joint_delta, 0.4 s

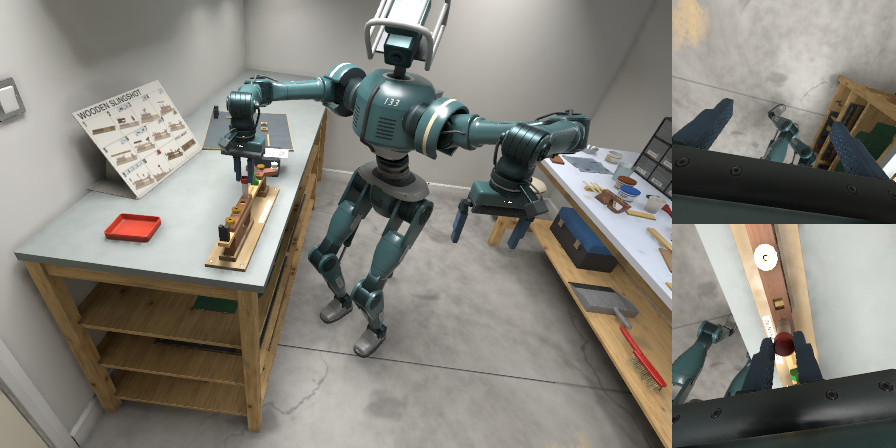R joints 89 19 -78 73 -95 100 11, 543 -89 173, 1 -1 -100, 67 -74 1, 23. L joints 7 109 0 91 -71 97 -134, 353 535 267, -1 0 -100, 71 -71 -1, 110. Torso joints 404. Base. Camera 1003 722 690, -59 -55 -58, -73 67 10

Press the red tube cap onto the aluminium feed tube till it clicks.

R487501494497492487495490 L488503508496503498499500 B500500500
